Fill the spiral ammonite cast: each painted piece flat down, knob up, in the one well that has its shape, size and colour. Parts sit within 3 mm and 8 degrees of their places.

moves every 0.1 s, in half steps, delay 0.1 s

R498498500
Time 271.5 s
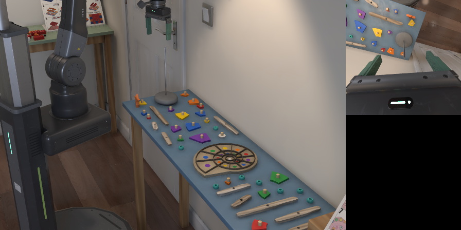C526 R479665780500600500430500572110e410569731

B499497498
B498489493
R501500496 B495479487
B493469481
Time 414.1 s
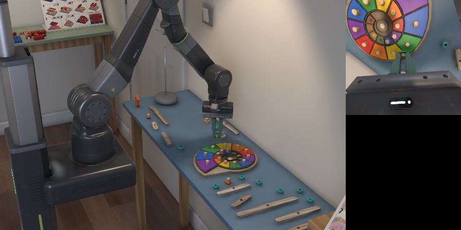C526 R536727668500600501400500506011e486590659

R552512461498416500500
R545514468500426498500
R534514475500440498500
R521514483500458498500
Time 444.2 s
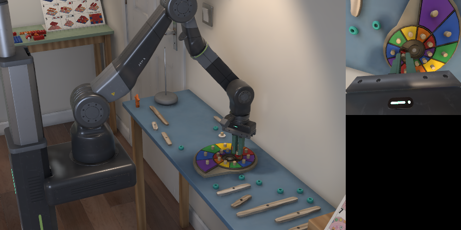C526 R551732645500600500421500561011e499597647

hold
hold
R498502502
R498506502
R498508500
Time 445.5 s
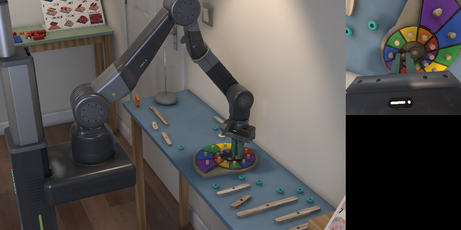C526 R551737645500600500420500561011e502600648

R498502500500500500508
hold
hold
hold
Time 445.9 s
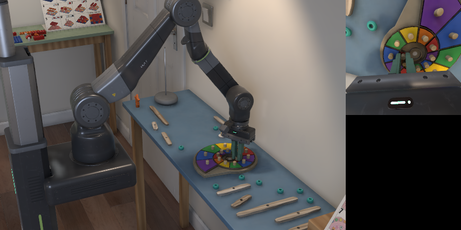C526 R551738645500600500421499561014e502601648

hold
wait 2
R498480500
R497462504
R495458521
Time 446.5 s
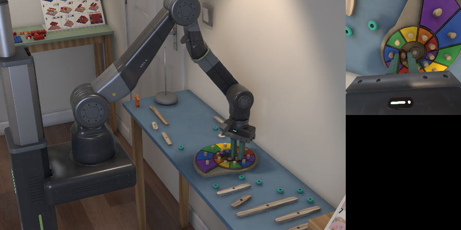C526 R551735645500600500421500561019e502600648

R491464545498500500507
R487472577498502500500
R481480600
R480490610502502500500
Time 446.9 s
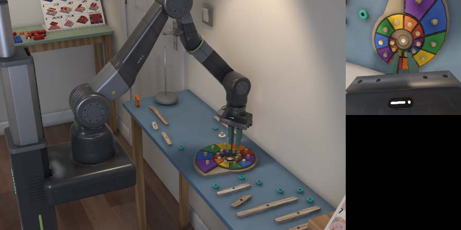C526 R549729658500600499421500561024e495595652

R479498612502504500500
R477504612
R480508608500502498500
R483516590500504500500
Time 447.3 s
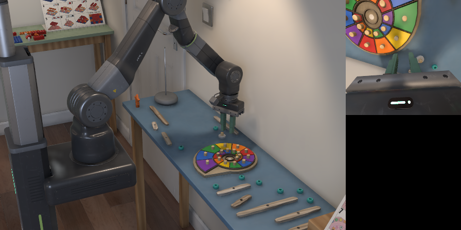C526 R545729683500600500422500563026e490596665

R485520573
R491518549
R494514529502500498500
R498508512
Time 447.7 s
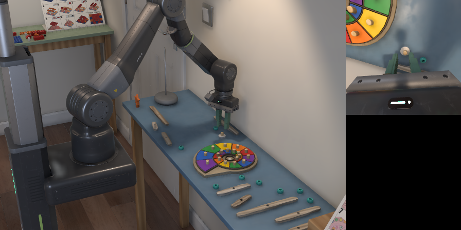C526 R542733697500600499423500564026e489601675

hold
hold
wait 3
R499498496
hold
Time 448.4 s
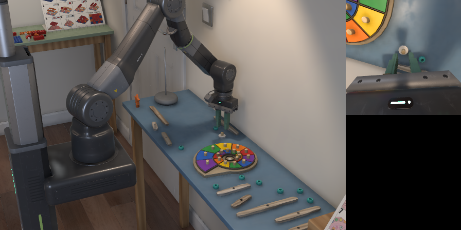C526 R542734698501600500423500564026e489602676

hold
hold
R500512500
R500524502
R500528502
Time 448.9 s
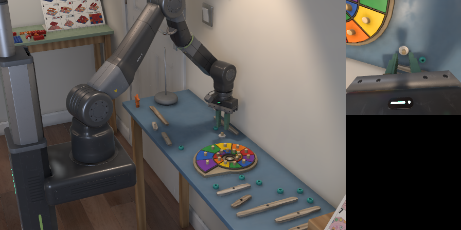C526 R542735698500600500423500564026e490603676

R498524500
R498520498
R498512500
R500504500
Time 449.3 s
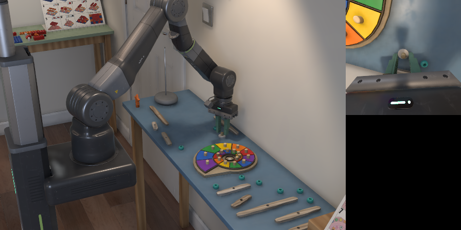C526 R542740698500600500423500564026e492606678

R498500498
R498500498500500500474
hold
hold
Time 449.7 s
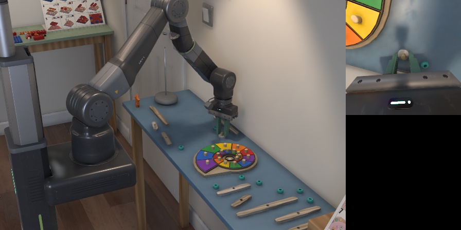C526 R542741698500600500424500564026e492607679

hold
hold
hold
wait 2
R498482498
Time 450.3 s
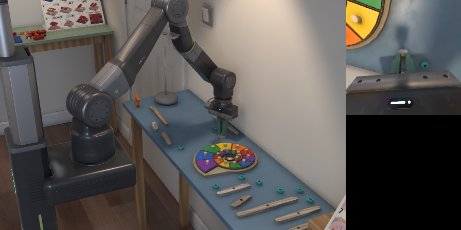C526 R542741698500600500423500564011e492607679

R499464496
R500454484
R501452466
R503456436
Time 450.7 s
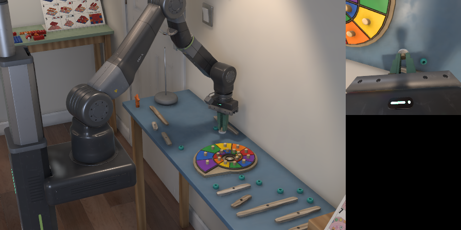C526 R543734696501600500423500564011e490603676

R505466410
R505478396
R506488394
R506498394
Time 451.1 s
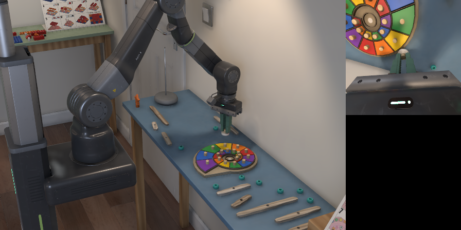C526 R544728676500600500423500564011e489595665

R503506395
R503512410
R502516430
R501518454
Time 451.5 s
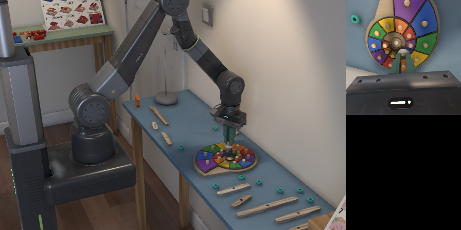C526 R545729655500600500423500564011e493593653

R500514472
R500508486
hold
hold
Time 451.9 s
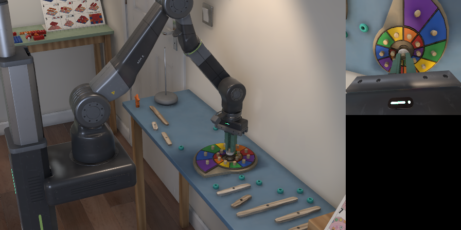C526 R545732650500600500423500564011e496595650

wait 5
R498502502
R498506502
R498510500
R500510500
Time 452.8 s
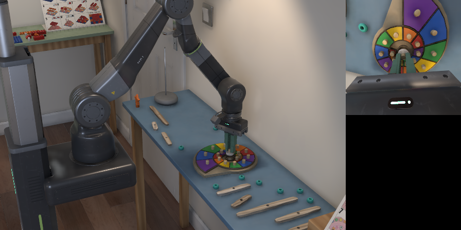C526 R545733650500600500423500564011e496595650

R500508500
R498508502
R498510500
R498510500
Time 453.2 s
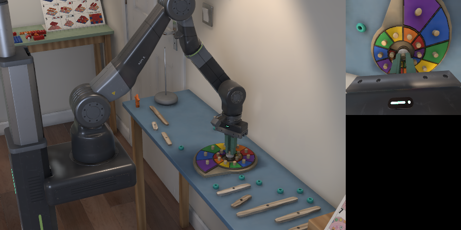C526 R545735650500600500423500564011e498597651

R498510500
R498510500
R498508500500500500510
R500502500500500500508
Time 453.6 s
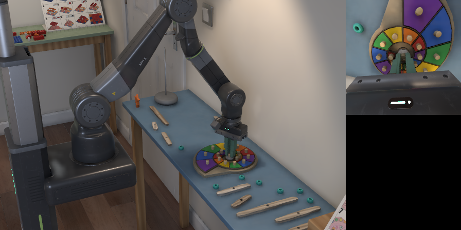C526 R545738650500600500423500564011e499599651

hold
hold
hold
hold
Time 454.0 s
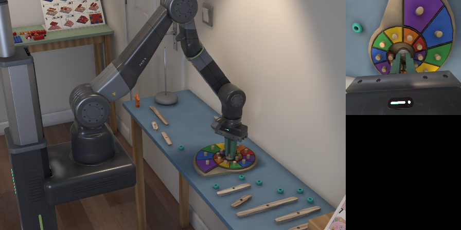C526 R545738650500600500423500564016e499599652

hold
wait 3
R498480500
R498460500
R496446499
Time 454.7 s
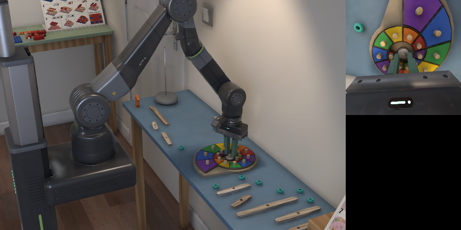C526 R545736650500600500423500564019e499598651

R496440499500500500540
R492422499500500500540
R488408496500500500540
R482416495500500500540
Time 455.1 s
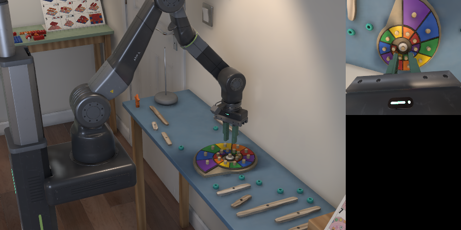C526 R544720650501600500423500564035e490590648

R477436493500500502540
R475464492500500502540
R479486495500500500530
R486498498
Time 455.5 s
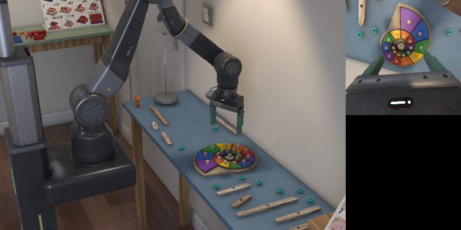C526 R540709649500600500424500564108e479581644

hold
hold
hold
hold
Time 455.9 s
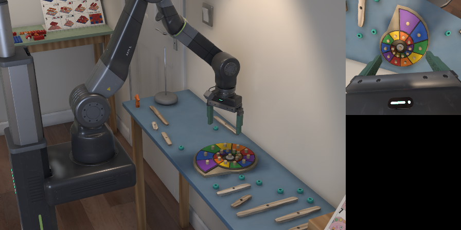C526 R539709649500600500423500564109e478581644

hold
hold
hold
hold
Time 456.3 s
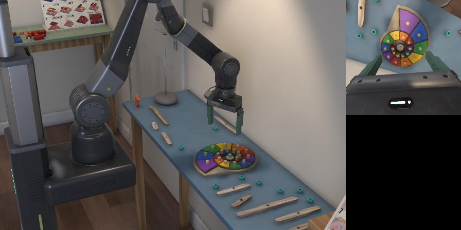C526 R539709649500600500423500564109e478581644

hold
hold
hold
hold
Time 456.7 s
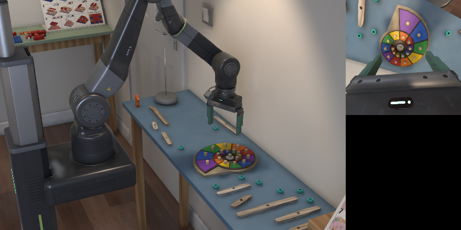C526 R539709649500600500423500564109e478581644

done
